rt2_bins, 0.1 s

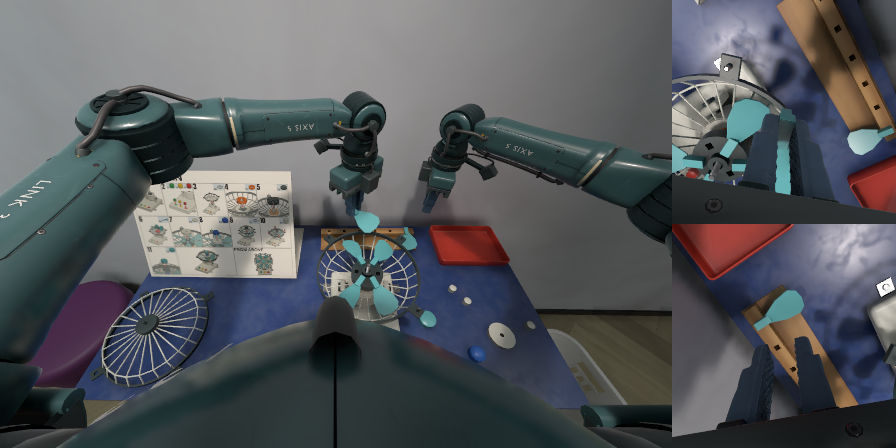R 533 -239 990, 0 1 -100, -94 33 0, 19. L 483 -42 1025, -1 1 -100, 69 -72 -2, 11. Base. Head 0 48. Camera 108 0 1389, 67 0 -74, 0 -100 0

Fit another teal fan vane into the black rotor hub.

0 128 128 128 128 128 128 212 107 118 129 126 129 157 255 128 128 128 128 128
